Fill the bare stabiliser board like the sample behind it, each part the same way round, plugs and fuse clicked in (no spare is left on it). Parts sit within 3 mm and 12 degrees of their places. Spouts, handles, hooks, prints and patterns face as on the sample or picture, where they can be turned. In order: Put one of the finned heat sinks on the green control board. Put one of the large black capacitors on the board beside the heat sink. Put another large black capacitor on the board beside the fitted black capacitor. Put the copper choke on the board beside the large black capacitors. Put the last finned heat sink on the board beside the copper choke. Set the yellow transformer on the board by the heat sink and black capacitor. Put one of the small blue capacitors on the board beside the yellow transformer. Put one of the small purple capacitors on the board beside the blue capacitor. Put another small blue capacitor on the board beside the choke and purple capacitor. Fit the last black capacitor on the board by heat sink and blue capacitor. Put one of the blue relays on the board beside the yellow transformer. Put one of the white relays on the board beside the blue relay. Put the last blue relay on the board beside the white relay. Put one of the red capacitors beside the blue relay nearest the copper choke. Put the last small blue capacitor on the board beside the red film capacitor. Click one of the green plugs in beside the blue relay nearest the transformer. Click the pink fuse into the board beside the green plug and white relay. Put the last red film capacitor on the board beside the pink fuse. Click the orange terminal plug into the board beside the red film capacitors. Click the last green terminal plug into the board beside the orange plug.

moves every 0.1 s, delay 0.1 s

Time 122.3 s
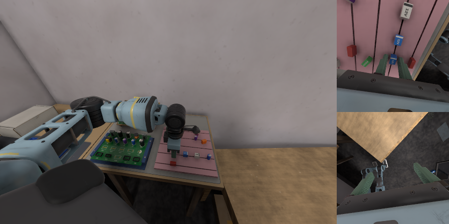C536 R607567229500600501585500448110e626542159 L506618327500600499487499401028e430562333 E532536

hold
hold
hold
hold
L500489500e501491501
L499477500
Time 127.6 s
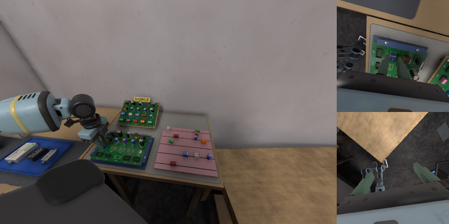C536 R607567229500600501585500448110e626542159 L424611334499600499514501599022e365546287 E532536

L516478507500500500505
L528490513
L537499517
L542501518
L544500519500499499500
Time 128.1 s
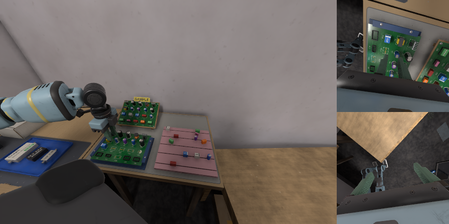C536 R607567229500600501585500448110e626542159 L439603340499600499514501599027e374549302 E532536

L545500519
L544501520e536504535
L544501520e538504532
L544499520e539504529
L544501519e540504526
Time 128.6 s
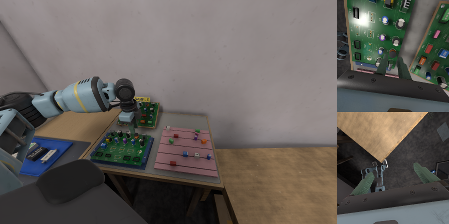C536 R607567229500600501585500448110e626542159 L460603350499600499513501599027e389552317 E532536

L544501519
L545500519
L544500519
L544501519
L541506518
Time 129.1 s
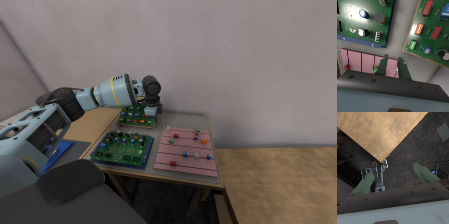C536 R607567229500600501585500448110e626542159 L484604361499600499513501599027e412554329 E532536

L537514516
L527519512e530505505
L515518507
L506512504
L502506501
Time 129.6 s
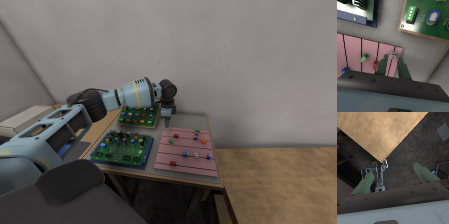C536 R607567229500600501585500448110e626542159 L498611368499600500513500599027e430557333 E532536

hold
hold
hold
L500504500
L501508500
L502511500
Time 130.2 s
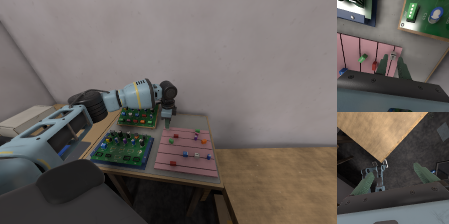C536 R607567229500600501585500448110e626542159 L499612368499600500513500599027e431557333 E532536

L501511501
L500509500
L500507500
L500505500
hold
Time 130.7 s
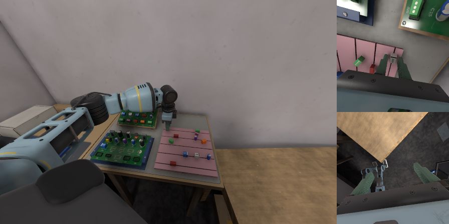C536 R607567229500600501585500448110e626542159 L499617368499600500513500599027e431560333 E532536

hold
L500500500500500500481
hold
hold
hold
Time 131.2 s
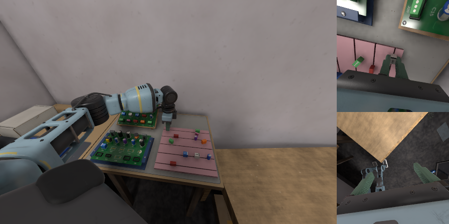C536 R607567229500600501585500448110e626542159 L499618368499600500513500599015e431560333 E532536

hold
hold
L500489500
L499478500
L495467498
L490464494e488482500
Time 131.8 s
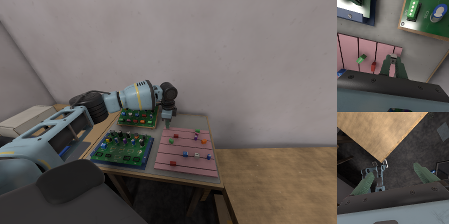C536 R607567229500600501585500448110e626542159 L499612368499600500513500599015e431558333 E532536

L479471488
L467484483
L459494479
L456498477
L456500476
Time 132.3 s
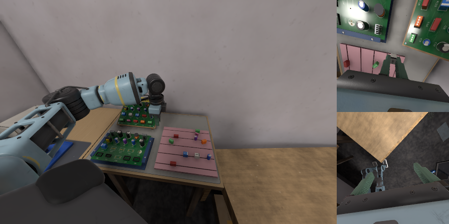C536 R607568229500600501585500448110e626542159 L483602359499600500513500599015e416553331 E532536

L456500476
L455500476
L455500476
L455500476
L455500476
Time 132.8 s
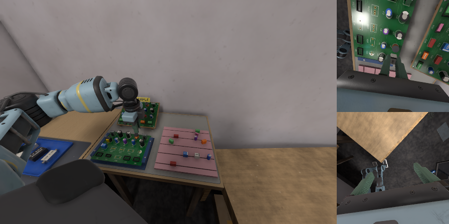C536 R607568229500600501585500448110e626542159 L460602346500600500513500599015e391552319 E532536

L455500476
L456500477
L462500480
L471503484
L483511490
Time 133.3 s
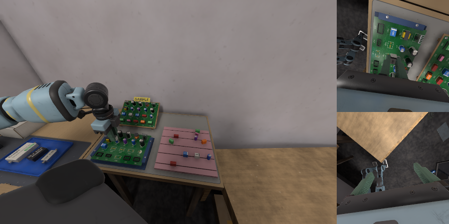C536 R607568229500600501585500448110e626542159 L437602333500600499513501599015e370547296 E532536

L492520496
L497522499e499503499
L499519501e500504501
L500511501e500502501
Le500500501
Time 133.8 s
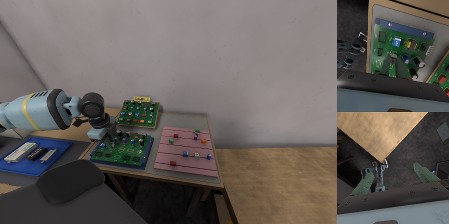C536 R607567228500600501585500448110e626542159 L434610332500600499513501599015e368547294 E532536

hold
hold
hold
L500502499
L500503500
L500504500
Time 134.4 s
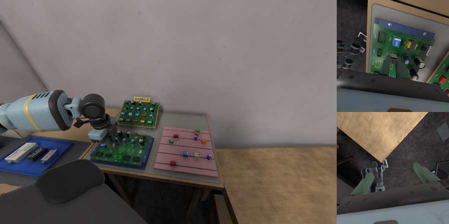C536 R607567229500600501585500448110e626542159 L434611332500600499513501599015e369548294 E532536

L500504500
L500504500
L500504500
L500505500
L500505500
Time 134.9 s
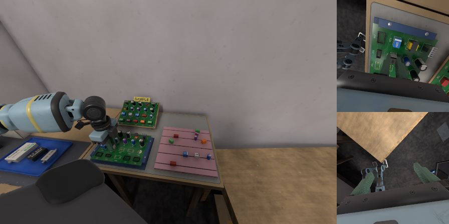C536 R607567229500600501585500448110e626542159 L434614332500600499513501599015e369548295 E532536

hold
hold
L500501500500500500510
L500501500500500500507
hold
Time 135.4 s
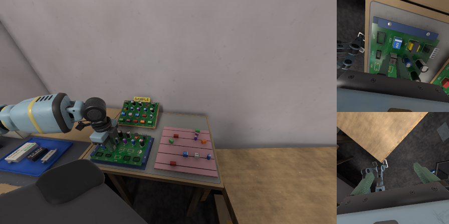C536 R607567229500600501585500448110e626542159 L434615332500600499513501599025e369548295 E532536

hold
hold
hold
L500489500
L501478500500501500500
L505473499500505500500
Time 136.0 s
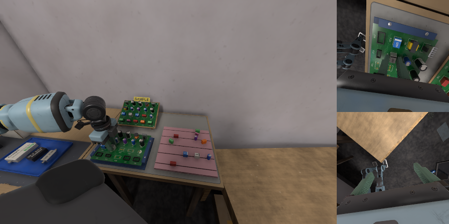C536 R607567229500600501585500448110e626542159 L434612332500600499513501599022e369548294 E532536

L511475499500511500505
L522484499500523500500
L532495498500534500500
L540500497499541500500
L544501497500545500500e530506535
